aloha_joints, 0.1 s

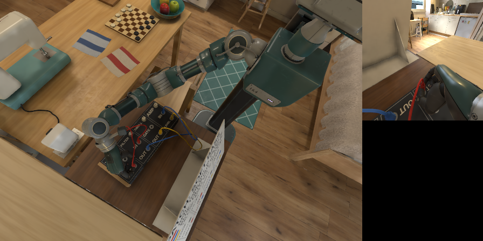R joints 42 36 -12 64 83 -89 -21, 595 -248 71, -31 49 -81, 84 54 1, 3, tips 18 34 106, 18 58 108, 7 45 63, -10 43 56, -22 42 50. Torso joints 654. Base. Camera 616 -125 796, -38 -10 -92, -55 83 13
[0.735, 0.625, -0.207, 1.112, 1.453, -1.555, -0.373, 0.03, 0.018, 0.034, 0.106, 0.018, 0.058, 0.108, 0.007, 0.045, 0.063, -0.010, 0.043, 0.056, -0.022, 0.042, 0.050, 0.654, 0.000, 0.000, 0.000]

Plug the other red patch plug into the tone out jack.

[0.733, 0.623, -0.208, 1.106, 1.452, -1.554, -0.376, 0.00, 0.017, 0.038, 0.103, 0.019, 0.051, 0.104, 0.007, 0.045, 0.063, -0.010, 0.043, 0.056, -0.021, 0.041, 0.051, 0.654, 0.000, 0.000, 0.000]
